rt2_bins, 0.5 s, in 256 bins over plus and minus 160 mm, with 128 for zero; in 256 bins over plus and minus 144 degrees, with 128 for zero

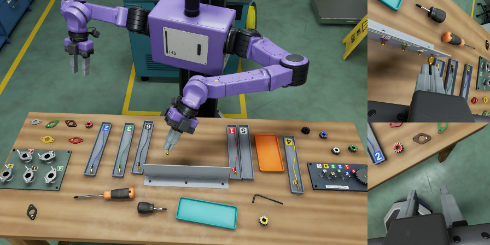R 419 -331 152, 37 0 -93, 0 -100 0, 38. L 606 111 112, 64 -24 -72, 27 -81 51, 3. Base. Camera 1128 357 950, -59 -22 -78, -34 94 0

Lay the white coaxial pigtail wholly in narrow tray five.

0 128 128 128 128 128 128 152 104 212 139 134 135 126 255 128 128 128
